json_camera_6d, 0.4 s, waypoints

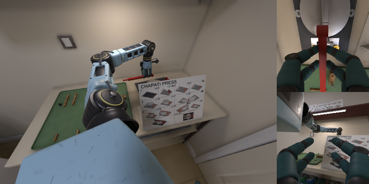R 190 330 294, -45 -88 15, 87 -40 30, 36, tips 19 -26 131, 19 26 131, -19 26 131, -19 -27 131. L 59 -129 733, -1 70 72, 28 69 -67, 9, tips 18 12 130, 19 -13 131, -19 -12 130, -19 13 130. Base. Head 63 46. Camera 1411, 0 -70 -72
{"right": {"position": [0.190, 0.330, 0.294], "rotation": [0.208, -0.268, -0.941, 0.866, -0.396, 0.305], "gripper": 0.036, "thumb": [0.019, -0.026, 0.131], "index": [0.019, 0.026, 0.131], "middle": [-0.019, 0.026, 0.131], "ring": [-0.019, -0.027, 0.131]}, "left": {"position": [0.059, -0.129, 0.733], "rotation": [0.961, -0.190, 0.201, 0.276, 0.691, -0.668], "gripper": 0.009, "thumb": [0.018, 0.012, 0.130], "index": [0.019, -0.013, 0.131], "middle": [-0.019, -0.012, 0.130], "ring": [-0.019, 0.013, 0.130]}, "base": [0.000, 0.000, 0.000], "head": [1.101, 0.798]}

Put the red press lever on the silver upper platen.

{"right": {"position": [0.189, 0.330, 0.294], "rotation": [0.204, -0.277, -0.939, 0.866, -0.396, 0.305], "gripper": 0.037, "thumb": [0.019, -0.026, 0.131], "index": [0.019, 0.026, 0.131], "middle": [-0.019, 0.026, 0.131], "ring": [-0.019, -0.027, 0.131]}, "left": {"position": [0.057, -0.130, 0.733], "rotation": [0.961, -0.193, 0.200, 0.278, 0.686, -0.672], "gripper": 0.000, "thumb": [0.018, -0.014, 0.115], "index": [0.019, 0.029, 0.098], "middle": [-0.019, 0.029, 0.099], "ring": [-0.019, -0.025, 0.103]}, "base": [0.075, -0.021, 0.002], "head": [1.101, 0.798]}
